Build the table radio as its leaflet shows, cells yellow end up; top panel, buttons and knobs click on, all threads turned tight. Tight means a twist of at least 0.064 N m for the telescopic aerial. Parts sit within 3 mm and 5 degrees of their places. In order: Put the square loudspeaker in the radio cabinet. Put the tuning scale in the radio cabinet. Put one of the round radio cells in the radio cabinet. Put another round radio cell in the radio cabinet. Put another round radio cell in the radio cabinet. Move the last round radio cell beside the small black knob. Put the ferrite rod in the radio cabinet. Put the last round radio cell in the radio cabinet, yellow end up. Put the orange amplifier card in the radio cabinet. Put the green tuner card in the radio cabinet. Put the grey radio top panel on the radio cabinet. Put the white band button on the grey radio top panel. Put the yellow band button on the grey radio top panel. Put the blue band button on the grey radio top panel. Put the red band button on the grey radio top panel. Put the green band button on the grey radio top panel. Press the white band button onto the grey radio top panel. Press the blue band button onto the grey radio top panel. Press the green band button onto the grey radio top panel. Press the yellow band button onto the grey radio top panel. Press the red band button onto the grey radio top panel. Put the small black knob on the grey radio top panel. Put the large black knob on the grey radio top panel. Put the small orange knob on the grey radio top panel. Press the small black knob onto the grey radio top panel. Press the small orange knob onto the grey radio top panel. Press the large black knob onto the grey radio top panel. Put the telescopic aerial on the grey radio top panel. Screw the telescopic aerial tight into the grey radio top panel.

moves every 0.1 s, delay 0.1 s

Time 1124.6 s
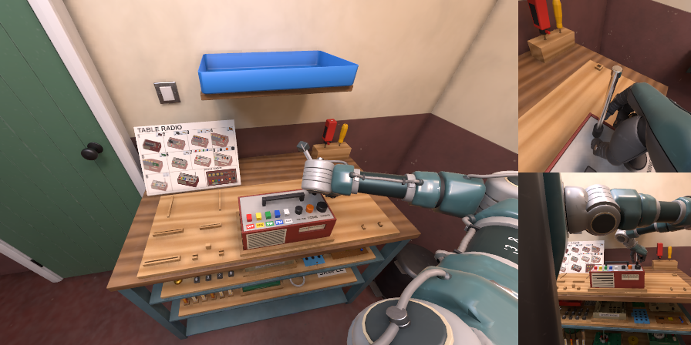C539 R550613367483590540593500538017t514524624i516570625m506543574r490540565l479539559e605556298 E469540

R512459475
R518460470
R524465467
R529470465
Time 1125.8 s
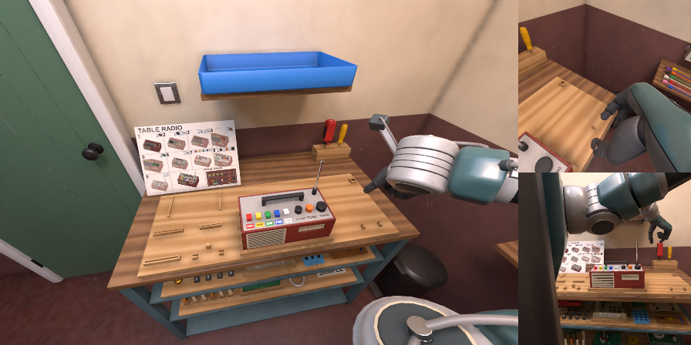C539 R574584338483590540593500538017t514524624i516570625m506543574r490540566l479539559e613524249 E469540

hold
hold
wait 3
R499499501
hold
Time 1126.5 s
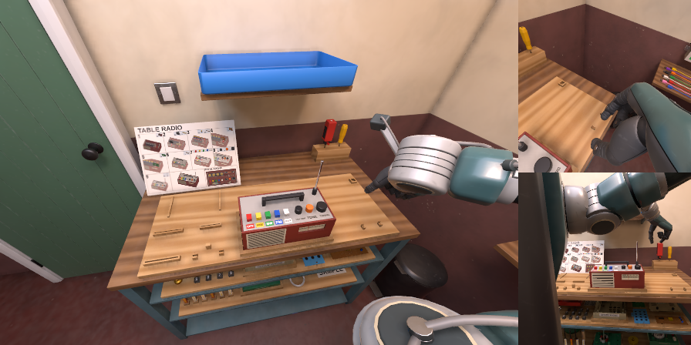C539 R574584338483590540593500537017t514524624i516570625m506543574r490540566l479539559e613524249 E469540

hold
R499500500
hold
hold
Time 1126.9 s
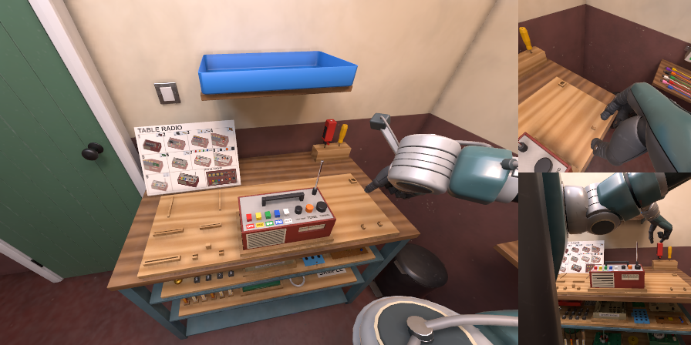C539 R574584338483590540593500537017t514524624i516570625m506543574r490540566l479539559e613524249 E469540

hold
hold
hold
hold
